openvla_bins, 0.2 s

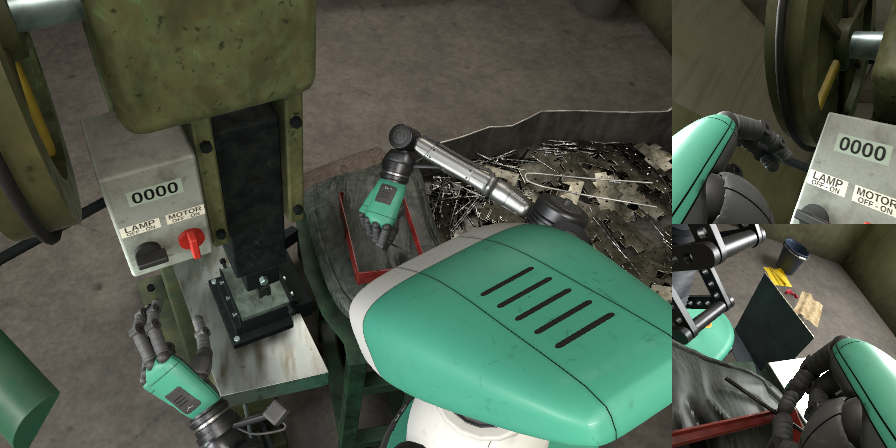R 106 44 1295, 3 76 65, -48 58 -66, 0, tips 18 38 106, 19 52 108, 7 45 63, -10 42 56, -22 42 51. L -226 132 891, -19 -75 63, 70 34 62, 58, tips 14 -10 124, 24 -83 125, 6 -83 125, -10 -40 66, -22 -39 60. Camera 1199, 3 -64 -77

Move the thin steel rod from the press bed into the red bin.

132 112 149 123 121 117 0 128 128 128 128 128 128 128 128 128 128 128 128 128 128 128 128 128 128 128 128 128 154 128 128 128 128 128 128 128 128 128 128 128 128 128 128 128
